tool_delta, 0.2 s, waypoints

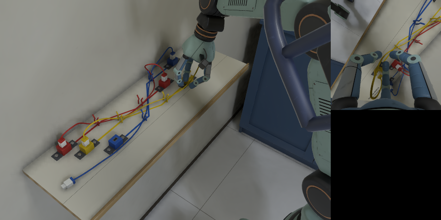R 65 649 779, -27 96 -11, -85 -19 49, 21, tips 0 -19 146, 16 9 146, -16 9 146. Base. Camera 728, 0 70 71, 100 0 0

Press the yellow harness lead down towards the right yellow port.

R487495506500500499501t500500500i500501501m500501501 B500500500
